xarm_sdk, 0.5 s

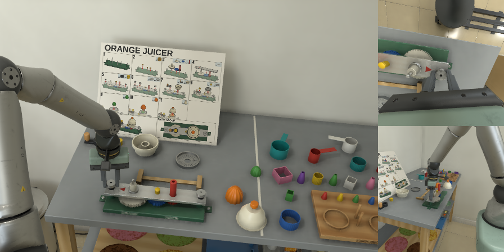R 450 -80 76, 0 0 -100, -24 97 0, 26. Base. Camera -473 -351 990, 81 4 -59, 9 -99 5
arm.set_servo_cartesian([450.4, -80.1, 76.1, 179.8, 0.2, -165.9])
arm.set_gripper_position(203)
base.move(0.0, 0.0, 0.0)

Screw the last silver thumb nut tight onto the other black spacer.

arm.set_servo_cartesian([450.5, -80.7, 76.2, 180.0, 0.2, -154.0])
arm.set_gripper_position(319)
